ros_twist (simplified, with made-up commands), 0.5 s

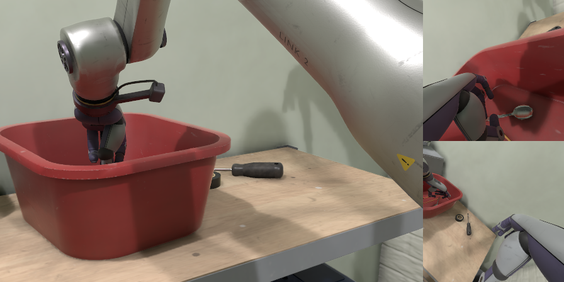R 536 -81 1150, 1 0 -100, 91 41 1, 106, tips 16 -12 136, 28 115 137, 6 116 138, -18 116 134. L 623 401 849, 1 1 -100, -99 17 -1, 13, tips 17 -27 114, 25 -75 114, 6 -37 98, -11 -31 88. Camera -182 489 1105, 93 -30 -23, -30 -95 1

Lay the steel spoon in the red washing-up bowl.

right_twist: {linear: {x: 0.000, y: 0.000, z: 0.000}, angular: {x: 0.00, y: 0.00, z: 0.00}}
right_gripper: {position: 0.106}
right_thumb: {thumb_x: 0.000, thumb_y: 0.000, thumb_z: 0.000}
right_index: {index_x: 0.000, index_y: 0.000, index_z: 0.000}
right_middle: {middle_x: 0.000, middle_y: 0.000, middle_z: 0.000}
right_ring: {ring_x: 0.000, ring_y: 0.000, ring_z: 0.000}
left_twist: {linear: {x: -0.002, y: -0.003, z: 0.209}, angular: {x: 0.00, y: 0.00, z: 0.00}}
left_gripper: {position: 0.013}
left_thumb: {thumb_x: 0.000, thumb_y: 0.000, thumb_z: 0.000}
left_index: {index_x: 0.000, index_y: 0.000, index_z: 0.000}
left_middle: {middle_x: 0.000, middle_y: 0.000, middle_z: 0.000}
left_ring: {ring_x: 0.000, ring_y: 0.000, ring_z: 0.000}
